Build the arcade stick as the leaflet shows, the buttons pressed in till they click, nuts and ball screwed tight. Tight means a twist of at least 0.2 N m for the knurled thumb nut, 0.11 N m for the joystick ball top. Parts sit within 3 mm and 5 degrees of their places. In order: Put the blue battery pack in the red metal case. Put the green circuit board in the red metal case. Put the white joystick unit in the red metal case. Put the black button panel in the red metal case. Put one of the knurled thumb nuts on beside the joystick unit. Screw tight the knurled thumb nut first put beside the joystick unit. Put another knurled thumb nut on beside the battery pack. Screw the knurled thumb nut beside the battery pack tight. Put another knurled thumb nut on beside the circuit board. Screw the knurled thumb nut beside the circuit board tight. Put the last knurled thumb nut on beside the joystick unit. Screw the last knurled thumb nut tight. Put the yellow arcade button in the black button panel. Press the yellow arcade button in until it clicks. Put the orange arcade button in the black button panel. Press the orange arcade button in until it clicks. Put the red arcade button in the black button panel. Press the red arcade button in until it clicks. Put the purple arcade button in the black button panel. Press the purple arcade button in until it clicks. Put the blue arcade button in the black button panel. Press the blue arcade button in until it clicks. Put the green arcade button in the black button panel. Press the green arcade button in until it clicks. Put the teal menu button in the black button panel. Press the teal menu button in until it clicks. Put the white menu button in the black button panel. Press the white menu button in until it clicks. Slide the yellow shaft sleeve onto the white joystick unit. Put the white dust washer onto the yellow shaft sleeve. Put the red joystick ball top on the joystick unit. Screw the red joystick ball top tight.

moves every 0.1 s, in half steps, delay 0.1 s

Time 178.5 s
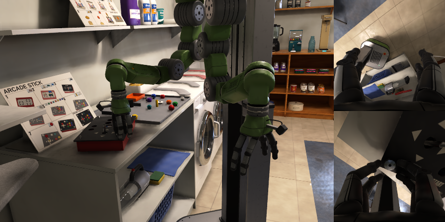C517 R450603512500600500445500584033t519476646i518524647m482523646r482477646e502549568 L562602439500600500419500442126t518574647i518426647m482426647r482574647e547561511

R500500506499464498500
R501498502
R501498502500498500500
hold
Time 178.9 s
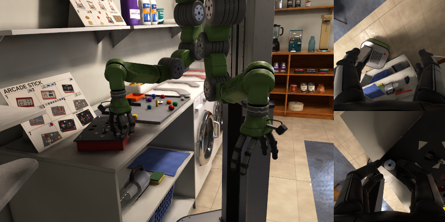C517 R450603512501600500432500574033t519476646i518524647m482523646r482477646e502548568 L562602439500600500419500442126t518574647i518426647m482426647r482574647e547561511

hold
R504496505
R505494507
R502494506
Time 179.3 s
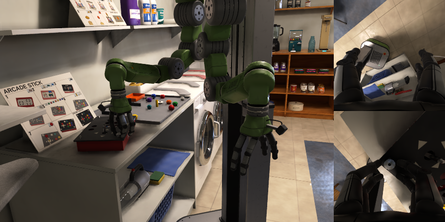C517 R450603513500600500432500574033t519476646i518524647m482523646r482477646e503548569 L562602439500600500419500442126t518574647i518426647m482426647r482574647e547561511

hold
hold
hold
R503500501500502500500t500505500i500494500m500495500r500505500
R503500501500506500500t500511500i500489500m500489500r500511500
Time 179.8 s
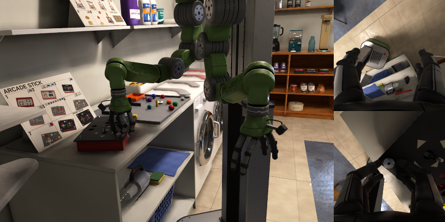C517 R450602513501600500433500574030t519477646i518523647m482522646r482477646e503548569 L562602439500600500419500442126t518574647i518426647m482426647r482574647e547561511

R503498501500516500500t500506500i500494500m500495500r500505500
R504498499500532500500t500505498i500493497m500493497r500507497
R506500494501566502500t500512494i500483492m500485493r500515493e501496497 Le500502500
R506498487501598502500t500519491i500474487m500476488r500524488
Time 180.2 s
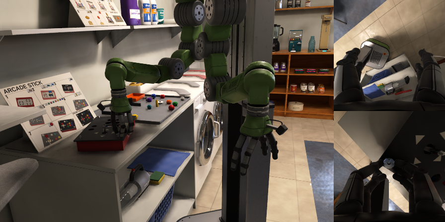C517 R451603512500600501455500590020t519482646i518517646m482511644r482489644e503548568 L562602439500600500419500442126t518574647i518426647m482426647r482574647e547561511

R505498483500612500500
R501498485498614501500t500520492i500473488m500485493r500515493
R497496484499616503500
R493496486501616502500
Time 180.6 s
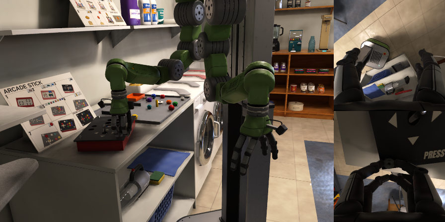C517 R451603508500600500548500588018t518483646i518517646m482505642r482495642e501550565 L562602439500600500419500442126t518574647i518426647m482426647r482574647e547562511

R490498489500614500500
R489498491500614500500
R485498494500614500500
R485498499501614502500
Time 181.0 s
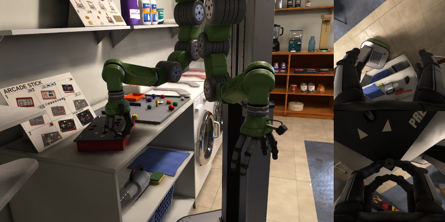C517 R448603505501600500595499531018t518484646i518518646m482505642r482495642e498551562 L561602439500600500419500442126t518574647i518426647m482426647r482574647e547562511

R484498501501614502500i500472486m500485492
R485498505500616500500
R484498510500614500500
R487498511500614500500
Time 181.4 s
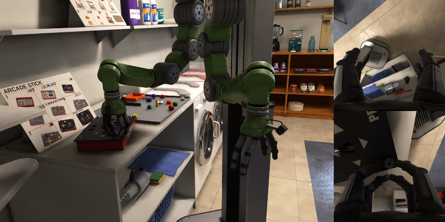C517 R444603506501600500579500439018t518484646i518517646m482505642r482495642e496553561 L562602439500600500419500442126t518574647i518426647m482426647r482574647e547562511

R490498514501614502500
R491498518501616502500
R496498518500616500500
R498498520500614500500
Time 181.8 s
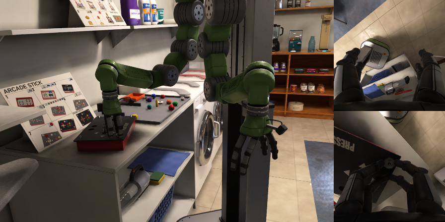C517 R442603509500600500516500401018t519483646i518517646m482505642r482495642e495555563 L562602439500600500419500442126t518574647i518426647m482426647r482574647e547562511

R503498520500614500500
R507498519500614500500
R510498518500614500500
R513498514500614500500
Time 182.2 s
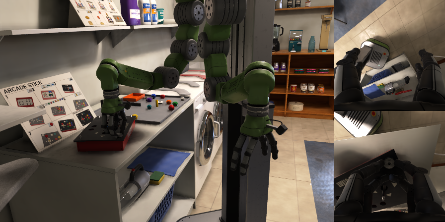C517 R444603513500600500428500431018t519483646i518517646m482505642r482495642e497558565 L562602439500600500419500442126t518574647i518426647m482426647r482574647e547562511

R515498512500614500500
R516498509500610500500
R515498506500592500500
R511498502500568500500
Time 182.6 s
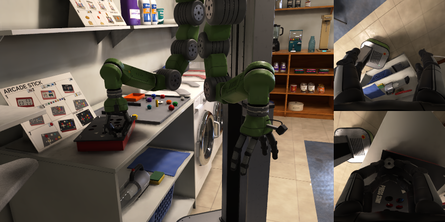C517 R446603514500600500400500492018t519483646i518517646m482505642r482495642e499561567 L562602439500600500419500442126t518574647i518426647m482426647r482574647e547562511

R507498502500536500500
hold
R501498502
R501498502500500500500
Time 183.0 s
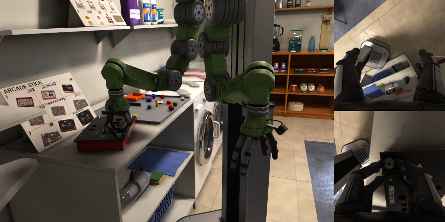C517 R447603514500600500400500508018t519483646i518517646m482505642r482495642e499562567 L562602439500600500419500442126t518574647i518426647m482426647r482574647e547562511

Rt500515493i499479491m500489494r500511494
R501498502500498500500t500505498i500493498m500496498r500504498
R499498503500492500500t500499500i500501500m500501500r500499500
R499498503500480500500t500499500m500501500r500499500
R496498501500464500500t500499500i500502500m500501500r500499500
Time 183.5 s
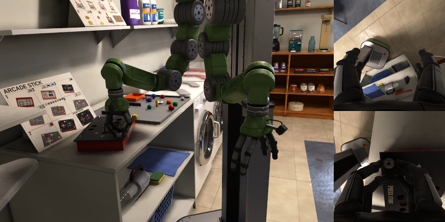C517 R447603514500600501400500497023t519480647i518519646m482507642r482493642e499561567 L561602439500600500419500442126t518574647i518426647m482426647r482574647e547562511

R492500501500432500500t500499500i500502500m500502500r500498500
R487500498498402501500t500495500i500506500m500508501r500492501
R485498494498388501500t500494500i500506500m500512503r500488503
R487498492500386500500i500504500m500512503r500488503
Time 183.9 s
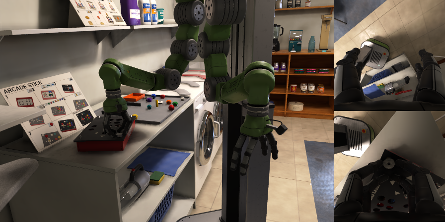C517 R444603513500600500420500440032t519476647i518524646m482514644r482486644e497559566 L561602439500600500419500442126t518574647i518426647m482426647r482574647e547562511

R490498489500386500500t500500499i500501500m500509502r500491502
R495498485500386500500i500499500m500505501r500495501
R499498484500386500500t500501500m500503501r500497501
R501498485498386501500
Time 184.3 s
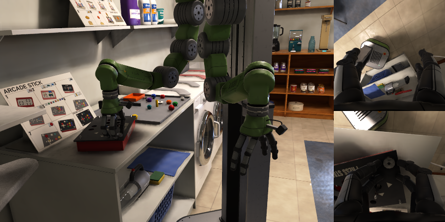C517 R442603510500600501494501400033t519476646i518524646m482523646r482477646e495556563 L561602439500600500419500442126t518574647i518426647m482426647r482574647e547562511

R504498486498388501500
R510498486500386500500
R512498487500386500500m500501500
R516500490500388500500
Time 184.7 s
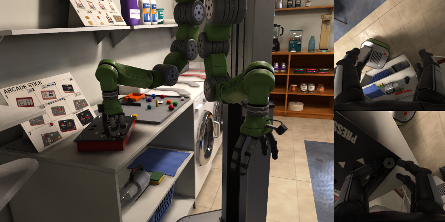C517 R444603506500600501578500438033t519476647i518524646m482524646r482477646e496554561 L562602439500600500419500442126t518574647i518426647m482426647r482574647e547562511

R517500494500388500500
R518498498499386498500
R520498502499386498500
R518498504498386501500
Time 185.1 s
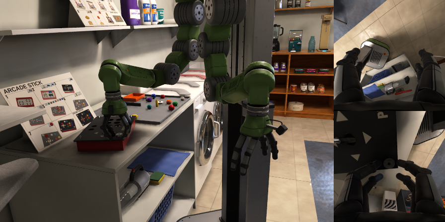C517 R448603505501600500598499519033t519476647i518524646m482524646r482477646e498553562 L562602439500600500419500442126t518574647i518426647m482426647r482574647e547562511

R518500509498386501500
R517498511500386500500
R515498514500386500500
R512498517500386500500
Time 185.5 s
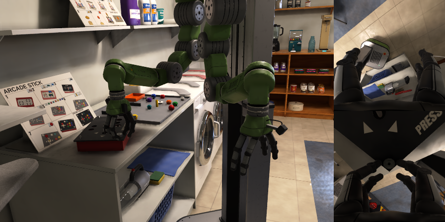C517 R450603507500600500559500581033t519476647i518524646m482524646r482477646e501552564 L562602439500600500419500442126t518574647i518426647m482426647r482574647e547562511

R507500519500386500500
R503498520500386500500
R501498521500386500500
R498500518500390500500
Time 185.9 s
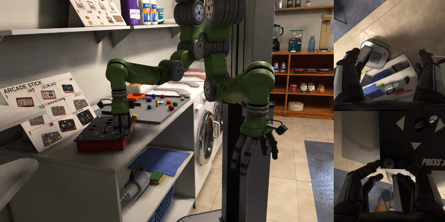C517 R451603511500600500478500597033t519476647i518524646m482524646r482477646e503550567 L562602439500600500419500442126t518574647i518426647m482426647r482574647e547562511

R496500514500410500500
R496498512500434500500
R498498507500464500500
R501498502499488498500
